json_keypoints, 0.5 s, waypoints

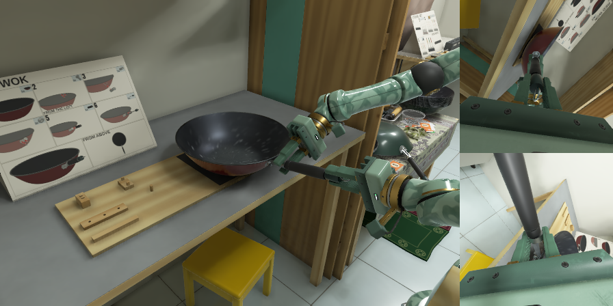R 666 67 91, 53 66 -52, 46 29 84, 23. L 550 144 129, 79 -57 -23, 38 17 91, 22. Base. Camera 624 791 537, 20 -84 -50, -97 -24 1
{"right": {"points": [602.0, -13.1, 153.8, 655.9, 60.5, 72.9, 675.8, 72.8, 108.7]}, "left": {"points": [455.1, 211.9, 156.6, 558.1, 147.4, 148.4, 541.8, 140.4, 109.8]}, "base": [0.0, 0.0, 0.000]}

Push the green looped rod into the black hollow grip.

{"right": {"points": [601.5, -13.7, 153.4, 658.5, 61.8, 78.1, 672.1, 70.3, 102.6]}, "left": {"points": [454.7, 211.2, 157.4, 560.5, 148.7, 154.7, 540.1, 139.1, 106.2]}, "base": [-0.3, -0.1, 0.000]}
